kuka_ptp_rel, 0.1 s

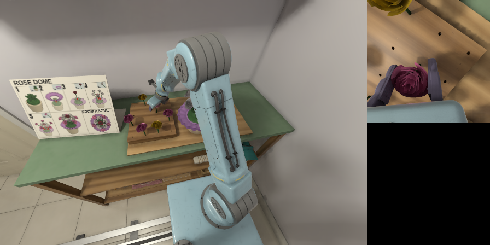R joints -20 28 -4 106 27 30 118, 587 198 868, 32 31 -89, 68 -73 -1, 51. Torso joints 387. Camera 15 168 1369, 62 -13 -77, -21 -98 0

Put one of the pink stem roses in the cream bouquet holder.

PTP_REL {A1 -0.14, A2 -0.42, A3 -0.32, A4 -0.10, A5 -0.42, A6 0.63, A7 0.10}
GRIP(41.9)
